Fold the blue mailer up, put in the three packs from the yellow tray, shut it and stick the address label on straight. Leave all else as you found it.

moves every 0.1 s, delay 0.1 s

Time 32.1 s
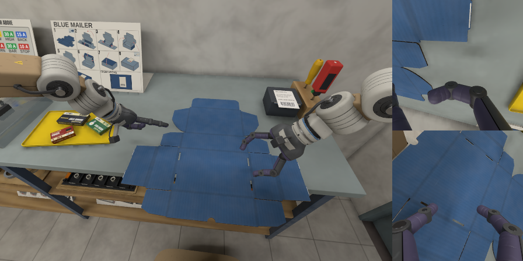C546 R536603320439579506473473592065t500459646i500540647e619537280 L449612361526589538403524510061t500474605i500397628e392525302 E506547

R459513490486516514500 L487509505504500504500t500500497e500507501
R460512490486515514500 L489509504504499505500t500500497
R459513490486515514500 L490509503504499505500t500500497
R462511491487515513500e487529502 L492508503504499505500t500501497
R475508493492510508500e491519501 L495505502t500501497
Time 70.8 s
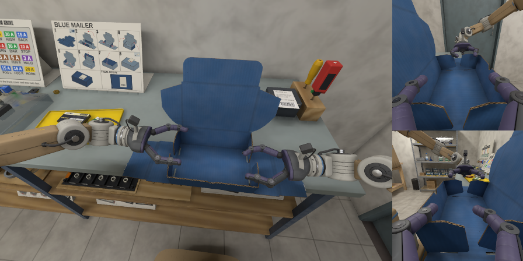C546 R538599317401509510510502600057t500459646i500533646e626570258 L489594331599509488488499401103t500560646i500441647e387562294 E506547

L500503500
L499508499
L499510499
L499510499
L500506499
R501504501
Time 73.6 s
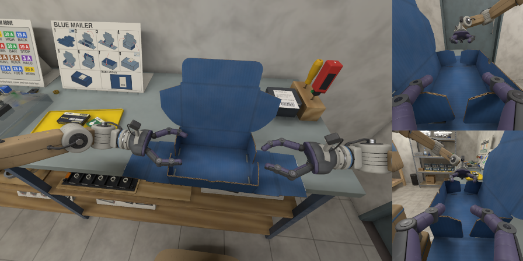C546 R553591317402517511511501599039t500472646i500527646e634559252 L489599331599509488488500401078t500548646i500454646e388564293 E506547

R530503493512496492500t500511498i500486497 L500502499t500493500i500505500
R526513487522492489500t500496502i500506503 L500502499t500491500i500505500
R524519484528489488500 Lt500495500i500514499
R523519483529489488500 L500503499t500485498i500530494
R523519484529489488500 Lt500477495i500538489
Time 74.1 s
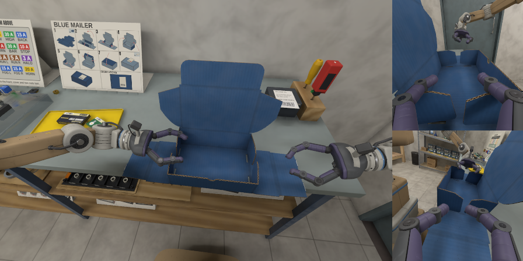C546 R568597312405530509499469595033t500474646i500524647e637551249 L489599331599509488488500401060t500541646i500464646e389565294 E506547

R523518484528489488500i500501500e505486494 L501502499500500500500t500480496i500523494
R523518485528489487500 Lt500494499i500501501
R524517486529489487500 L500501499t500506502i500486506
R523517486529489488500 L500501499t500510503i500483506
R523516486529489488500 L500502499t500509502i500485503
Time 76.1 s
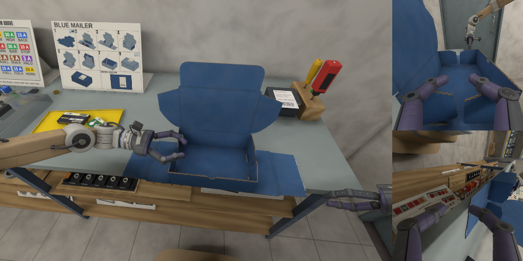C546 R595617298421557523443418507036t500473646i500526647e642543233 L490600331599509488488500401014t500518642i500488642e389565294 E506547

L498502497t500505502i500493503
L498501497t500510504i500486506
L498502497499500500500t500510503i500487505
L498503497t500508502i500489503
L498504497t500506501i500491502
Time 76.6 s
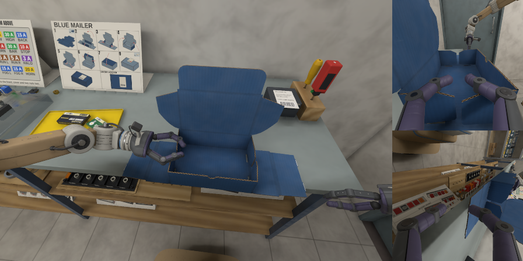C546 R595617298421557523443418507036t500473646i500526647e642543233 L489600331599509488488500401023t500522644i500482644e389565294 E506547

Lt500506501i500492501
L498505497i500493501
Li500494501
Lt500504501
hold
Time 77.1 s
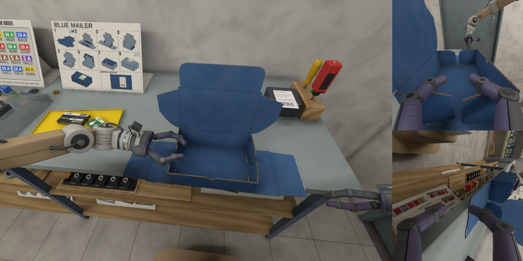C546 R595617298421557523443418507036t500473646i500526647e642543233 L489600330599509487487500401034t500526645i500475645e389565294 E506547

R498501500 Lt500504501i500496501
R496514503
R493527507 Li500496501
R487529508
R482522508
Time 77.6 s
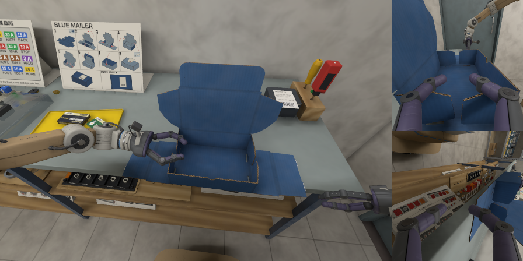C546 R594625300421557523443418507036t500473646i500526647e641548239 L489600330599509487487500401037t500527646i500474646e389565294 E506547

R477510506
R474499505
R477484503
R482472502
R484464502500500499500
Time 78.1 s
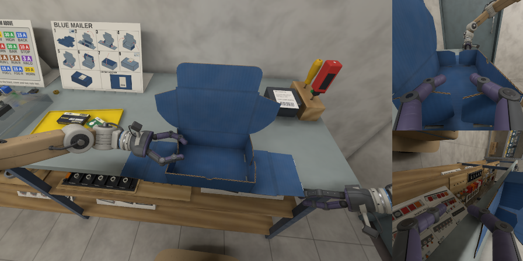C546 R583626303421557523443418507033t500473646i500523646e640548239 L489600330599509487487500401040t500529646i500472647e388565294 E506547

R482462502500500497500i500505501
R480462503499500495500
R477462504499500493500i500505501 L498504498
R475465506499500492500i500505501
R473467509499500491500i500505500e498490518
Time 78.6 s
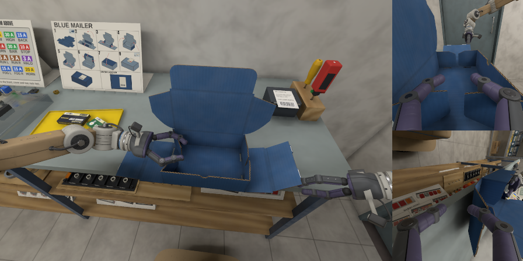C546 R574608305426563524437423508035t500473646i500525647e641542238 L489600330599509488488500401041t500529646i500471647e389565294 E506547

R470470511499499490500i500504500
R471474512499499490500
R481483508i500502500
Ri500501500
hold
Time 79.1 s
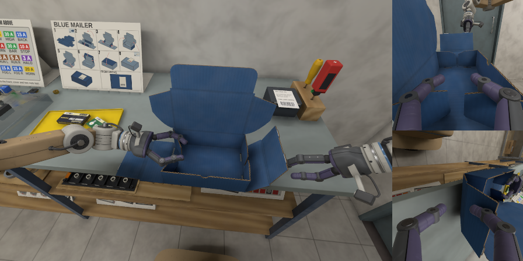C546 R564597309435572522428432509038t500473646i500528647e640539248 L489600330599509487487500401042t500529646i500471647e389565293 E506547

hold
R499499499i500500501
R496499499500500499500 L497504498
R490498501i500499500 L495504499
R485497503500500498500 L493505499499499499500
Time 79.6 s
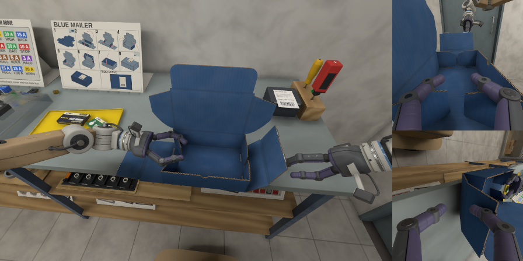C546 R563596309435572522427432509038t500473646i500527647e639539248 L489600330599509488488500401042t500529646i500471647e388565294 E506547

R483496504500500497500 L491505500
R483495505500500496500 L491505499
R483494506499500496500 L491506500
R483493506499500495500 L492506499
R483493506499500495500 L494506499
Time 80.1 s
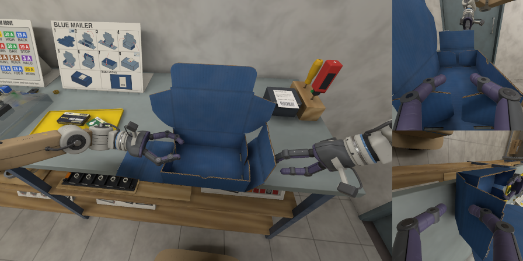C546 R556595312438576522424435509036t500473646i500526647e636538257 L486600331599509488488500401039t500529646i500473647e387564293 E506547

R483493506500500495500
R483494506500500495500
R486495504500500495500
R492497502
hold
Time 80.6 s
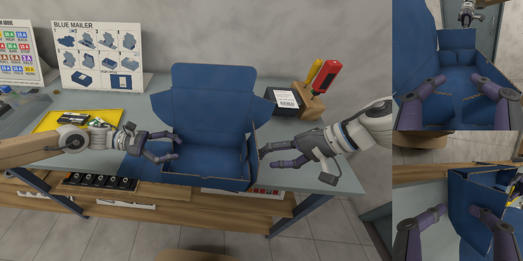C546 R548593315445581521419442510036t500473646i500526646e630536268 L486600331599509488488500401038t500529646i500474646e387564293 E506547

Ri500501500
hold
R495498499500500498500
R487497500499500493500
R479498501498500488500
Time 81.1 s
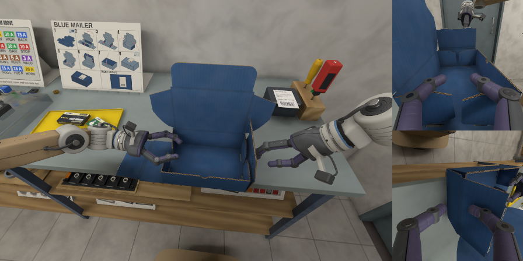C546 R547592315447582521417444510036t500473646i500525646e629535270 L485600331599509488488500401038t500529646i500474646e387564293 E506547

R477500502498500484500e459476539
R478503501498500481500e451471539
R481506501498500480500e445466534
R484511500498500479500i500506502e442465528
R489514500498500480500i500507503e443471521
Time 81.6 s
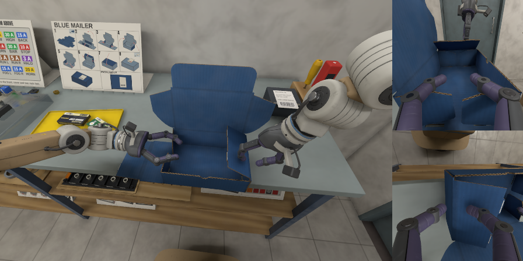C546 R537595317477596517404475512032t500473646i500522645e603520290 L486600331599509488488500401038t500529646i500474646e387564293 E506547

R493517499498500482500i500508503e448479515
R497519499498500485500i500508503e456489511
R500520499499500488500i500506502e465496508
R502520499500500492500e476503506
R502522499500500494500i500500501
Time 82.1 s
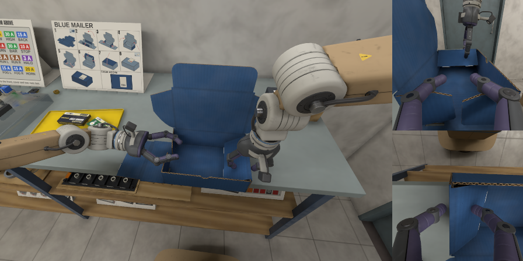C546 R536605317501599514401499512042t500473646i500532648e583514295 L486600331599509488488500401038t500529646i500474646e388564293 E506547

R502522499500500496500i500497500
R502519499500500497500i500495499
R502511498500500498500i500494498
Ri500494498
Ri500494499
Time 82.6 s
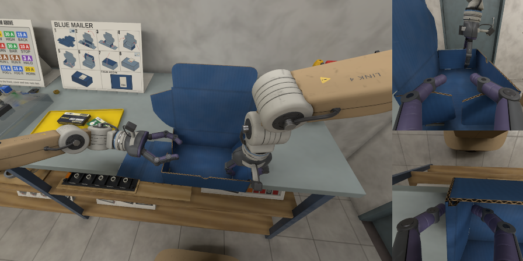C546 R537612317505599514401504512040t500473646i500530647e579519297 L486600331599509488488500401038t500529646i500474646e388564292 E506547

R501499499i500494499
Ri500494499
Ri500494499
Rt500505500i500497499
Ri500499499
Rt500505500
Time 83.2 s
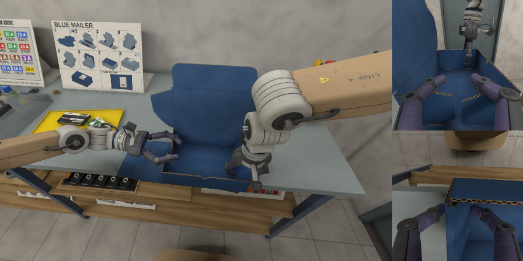C546 R537612317505599514401504512036t500476646i500528647e579519297 L486600331599509488488500401038t500529646i500474646e387564292 E506547

Rt500505500i500499500
Rt500505500i500499500
Rt500505500i500499500
Rt500505500
Rt500504498i500491498
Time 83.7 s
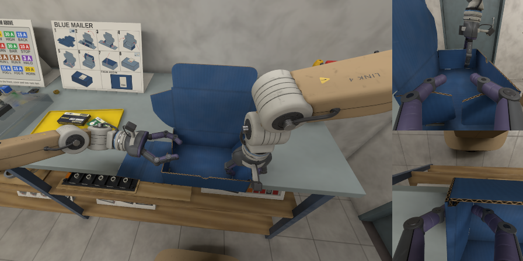C546 R537612317505599514401504512031t500483647i500531647e579519297 L486600331599509488488500401038t500529646i500474646e387564292 E506547

Rt500512494i500477493
Rt500520490i500466487
R500499499500500501500t500522489i500469487
R501498499501500505500t500523489i500470488
R502498500501500510500
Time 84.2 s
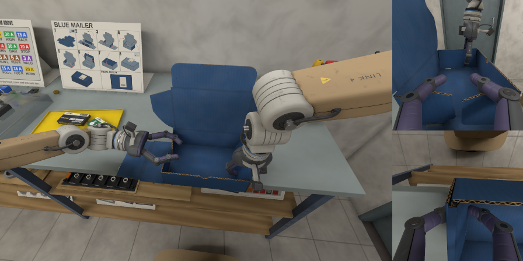C546 R537613316503599514401502512018t500486645i500521645e581519297 L486600331599509488488500401038t500529646i500474646e387564292 E506547

R502498500501500511500i500473488
R501498500501500510500i500476489
R500497500501500508500t500520491i500480491
R501498500501500506500 L498506498
R501498500501500506500t500518491i500479490
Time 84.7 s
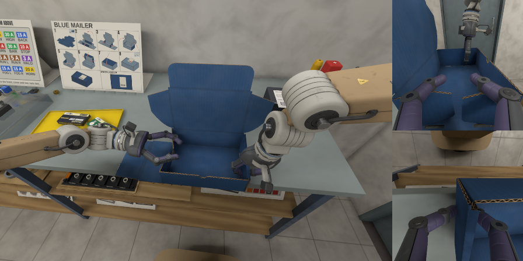C546 R538612317489598515402487512003t500494643i500514644e593522294 L485600331599509488488500401038t500529646i500474646e387564292 E506547

R500498499501500506500i500477488
R500498499501500506500
R501498499501500505500
hold
hold
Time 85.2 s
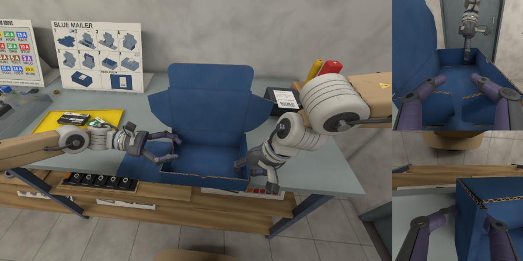C546 R538612317481597517403478512003t500495643i500515645e600523292 L485600331599509488488500401038t500529646i500474646e387564292 E506547

R500498500500500501500
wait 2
Rt500516492i500475487
Rt500512494i500481491
Rt500504498i500493497
R500499499t500499500i500501500
Rt500497500i500503500
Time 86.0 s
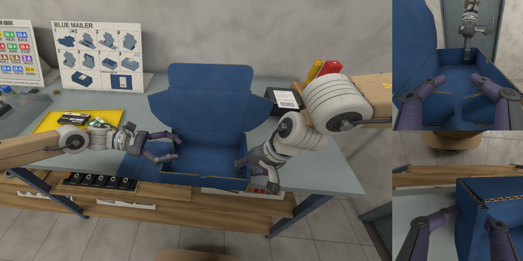C546 R539612317480597517403478512004t500495643i500515645e600524292 L485600331599509488488500401038t500529646i500474646e387564292 E506547

Rt500495500i500504500
Rt500476501i500518500
Rt500470502i500522501
Rt500476502i500516501
Rt500489501
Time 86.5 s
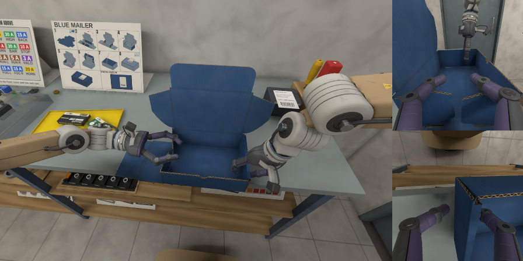C546 R539612317480596517403478512050t500468645i500534646e600524292 L485600331599509488488500401038t500529646i500474646e387564292 E506547

hold
hold
Re502507500
Re504517501 Le502502501
Re506524501
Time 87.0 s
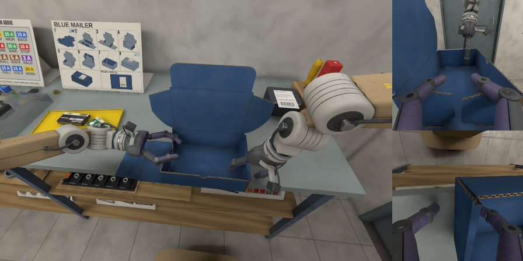C546 R539611316480596517403478512059t500462646i500537646e601524292 L486600331599509488488500401038t500529646i500474646e387564292 E506547

R500499500500500499500e501522502
R500499500500500496500
R499497500499500492500
R499490500499500489500e473476509
R499486499499500488500e467470508
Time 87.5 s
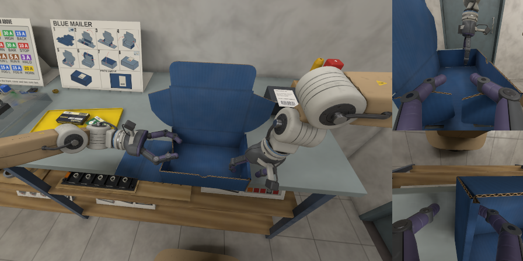C546 R539610317489598515402487512059t500462646i500538646e596527294 L485599331599509488488500401038t500529646i500474646e387563293 E506547

R499484499499499489500e470471505
R501486499499498490500e473475502
R503489501500494490500e477478500
R504492502502488490500e478480499
R503495503502485490500e480484499
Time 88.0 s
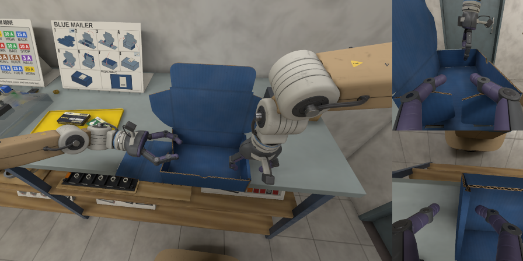C546 R540605317504599515400503506059t500462646i500538646e585517295 L486600331599509488488500401038t500529646i500474646e387563293 E506547

R503497503502484490500e482491500
R502497503502484490500
R502496503503484490500
R502496504503484490500
R501496504503484490500
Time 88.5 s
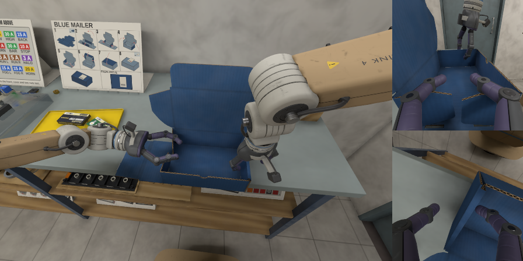C546 R541603320517596523406523476059t500462646i500538646e574511295 L486600331599509488488500401038t500529646i500474646e387563293 E506547

R501495504502484491500
R501495504502484491500
R499496504502484490500
R498497503503484490500
R497497502503484490500
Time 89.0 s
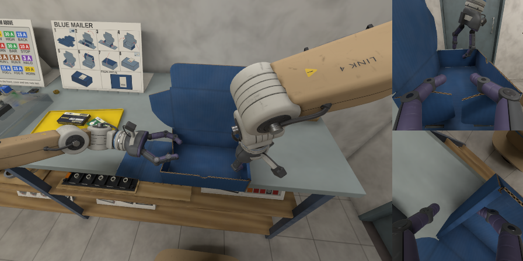C546 R541601323526591532421539452059t500462646i500538646e566509294 L486600331599509488488500401038t500529646i500474646e387563293 E506547

R497497502503484490500
R496497502503484491500
R496497502502484491500
R496497501502484491500
R495497501503484490500e482497495
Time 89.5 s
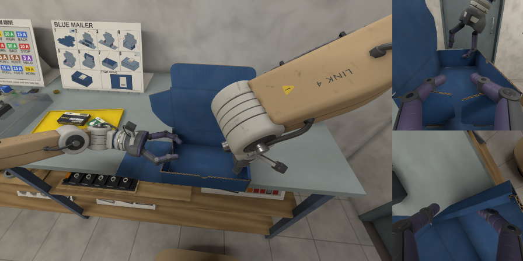C546 R539600324530586542443551436059t500462646i500538646e560508293 L486600331599509488488500401038t500529646i500474646e387563293 E506547

R495497500503484490500
R495498500502484491500
R498499501499483495500e501495498
R500500501497483498500
R501499501497488500500
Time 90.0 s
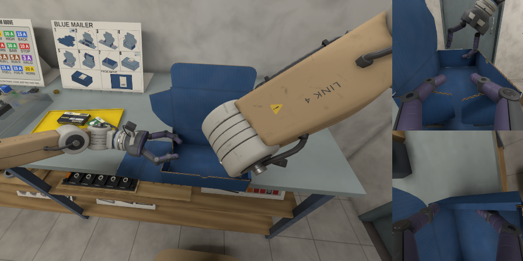C546 R537599325527581552471559424059t500462646i500538646e554507291 L486600331599509488488500401038t500529646i500474646e388563293 E506547

hold
hold
hold
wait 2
R503499499
hold
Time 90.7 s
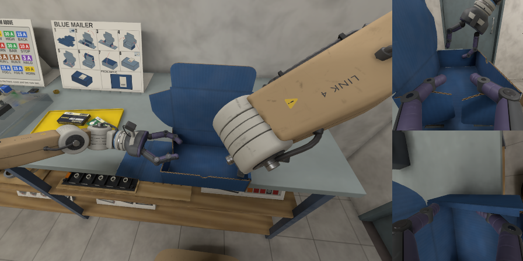C546 R537600326523582552477557421059t500462646i500538646e557505292 L486600331599509488488500401038t500529646i500474646e387563293 E506547

hold
hold
R502502500496499501500e508498501
R503504501492498502500
R503505501493497502500 L500503499
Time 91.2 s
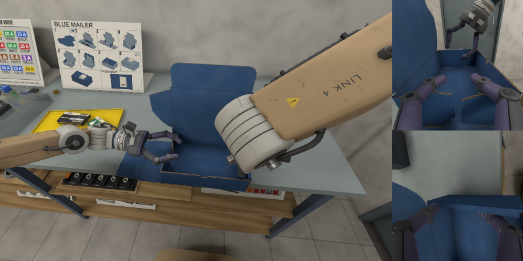C546 R537600326522583551477555420059t500462646i500538646e558505292 L486600331599509488488500401038t500529646i500474646e388563293 E506547

R502504500 L500501499
R502504499i500502501 L500500499
R502504499
R501506499499500500500
R501508499
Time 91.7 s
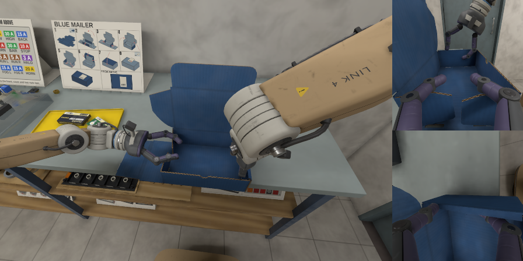C546 R537602326520586547477550417060t500461646i500537646e562505292 L486600331599509488488499401039t500529646i500474646e388563293 E506547

R501510499
R501511500t500503501 Li500497500
Ri500502500
Rt500504501i500496500
Rt500507500i500490498
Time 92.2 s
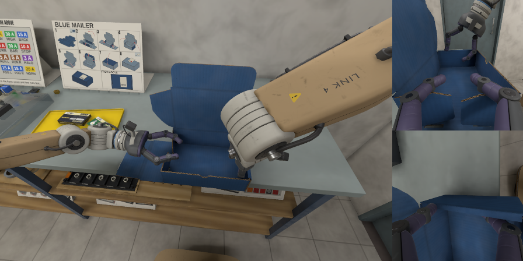C546 R537603327521585548478552418064t500458645i500538647e561507294 L486600331599508488488499401040t500529646i500473646e388564294 E506547

hold
R502506500i500493499 L500502500
R500498499498503501500t500506501i500498500 L500504499
R498490499500506500500t500503501i500504501 L500506498
R494485499500510501500t500500501i500508501 L500506498
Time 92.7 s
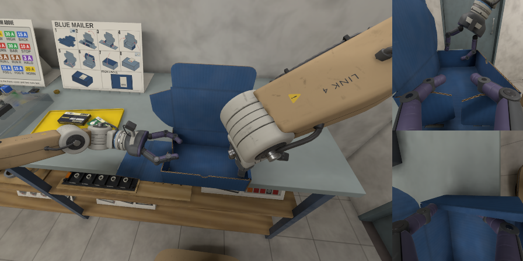C546 R537602326522585548475553419055t500460645i500532646e559506293 L486600331599508488488500401039t500529646i500473646e388564293 E506547

R491483498500512502500i500508500e485489492
R494489498500509501500e488491493
R498494499t500499500i500503500
hold
R501499499
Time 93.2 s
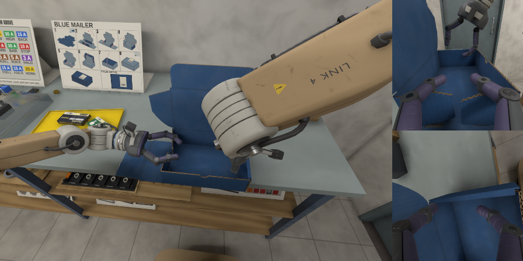C546 R534597326527585545464553423064t500460646i500540646e554503290 L486600331599508488488500401038t500529646i500474646e388564293 E506547

hold
Lt500499500i500500501
R498499499499504503500 L501504498t500493499i500507499
R494499499498510506500 L503502498t500489498i500514497
R491499499497515509500 L502495498t500488497i500516495
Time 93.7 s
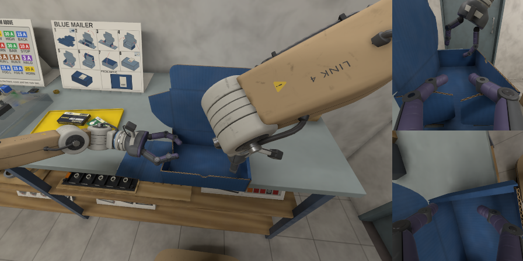C546 R533597326526586544460551424065t500459646i500541647e555503290 L486600331599509488488500401029t500524645i500478646e388564293 E506547

R490499498496517510500e501501501 L500487498t500495499i500507498
R490499497496516510500e499498499 L491482498501500501500t500501500i500498500
R490498497496516510500e499498499 L479482496501500503500t500510503i500485504
R491498498497516510500 L468486496501500505500
R491499498496517510500 L462487497501500505500
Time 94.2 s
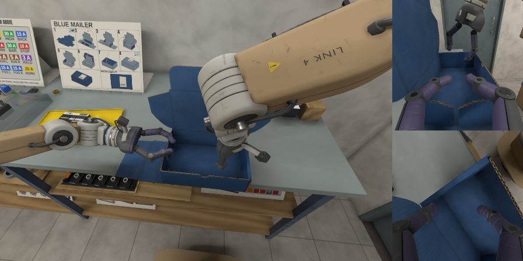C546 R527597325521593530430536439065t500459646i500541647e555503290 L478594330599513489489500401030t500524646i500478646e381557289 E506547

R491500498496517510500 L460488498501501505500
R491500498496517510500 L459489498501501506500t500501500
R491501497497517510500 L462497494508503506500
R491503495497516510500 L468508489520507506500
R491507493497516510500 L473517486528510506500
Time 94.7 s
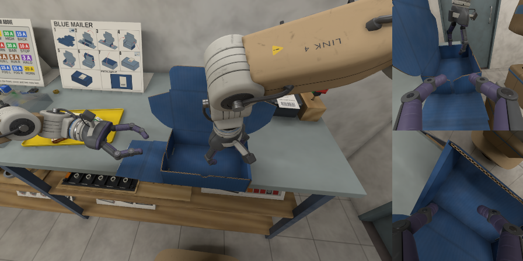C546 R523598324513597519411520459065t500459646i500541647e558506292 L460592328597522488487507401036t500527646i500474647e373549283 E506547

R491510492496516510500 L474519485531511506500
R492511491496516510500 L474519485530511506500
R492512490496517510500 L474519486531511506500
R492512490496517510500 L475518486531512506500e495488493
R492512490497516510500 L474517487530511506500
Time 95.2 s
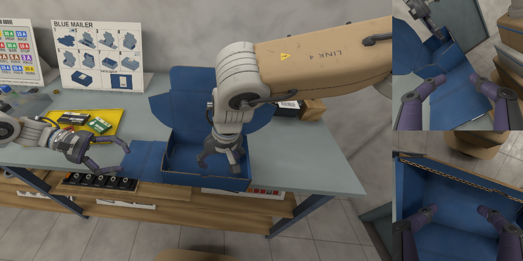C546 R517604320500599511401502486065t500459646i500541647e563513295 L446602321592538488467554423036t500527646i500474647e369544278 E506547

R492512490497516510500 L474516488530511506500
R492512489496516510500 L474517488531511506500
R493509488497512508500 L474516488531511506500
R497504487 L474516488531511506500
R499500486 L475515488531511506500
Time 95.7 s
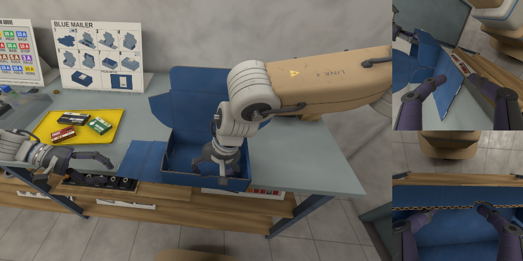C546 R513610315487599507402487511065t500459646i500541647e570521298 L432612316586552496450580468036t500527646i500474647e365540271 E506547

R500498485 L475514488531511506500
R500499485e498496499 L482509491523508504500
R501499486500499500500e498496499 L492503495511504502500
R501499489e499500500 L499500498
Re499501500
